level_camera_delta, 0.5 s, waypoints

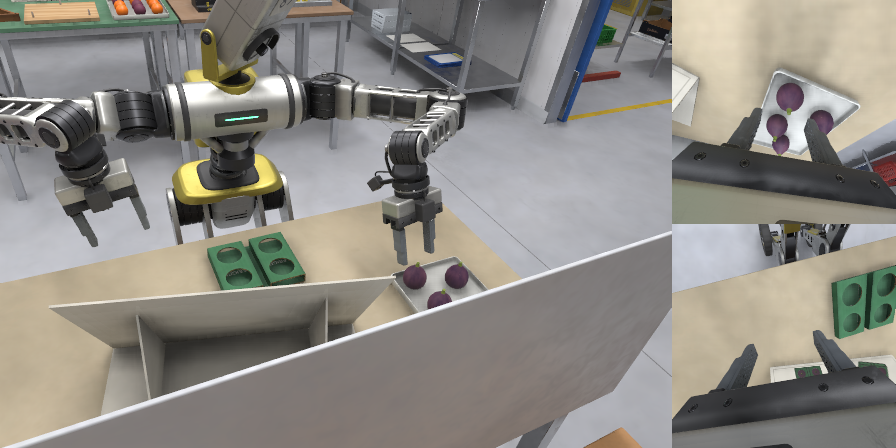R -341 563 685, 15 98 8, 90 -17 41, 78. L 202 621 738, 19 94 -28, 82 0 57, 60. Base. Camera 712, 4 61 79, 100 -7 0

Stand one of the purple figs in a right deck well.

R500500500 L508528501500500500493
